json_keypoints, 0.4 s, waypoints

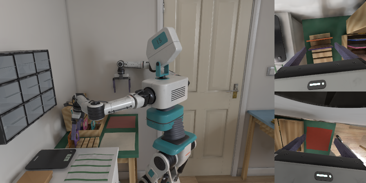R 567 -31 261, 0 0 -100, -72 -69 0, 128. L 403 534 110, 13 16 -98, 76 -65 0, 128. Base. Camera -696 998 700, 69 -67 -27, -70 -71 -3
{"right": {"points": [566.6, -31.2, 381.4, 620.4, 19.9, 261.5, 513.3, -82.3, 261.4]}, "left": {"points": [387.7, 515.0, 227.7, 459.4, 486.0, 110.0, 347.0, 581.5, 110.4]}, "base": [0.0, 0.0, 0.000]}

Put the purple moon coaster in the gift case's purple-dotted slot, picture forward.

{"right": {"points": [566.6, -31.2, 381.4, 620.4, 19.8, 261.5, 513.3, -82.4, 261.3]}, "left": {"points": [387.5, 514.9, 214.8, 449.5, 494.2, 97.2, 356.9, 572.9, 97.4]}}
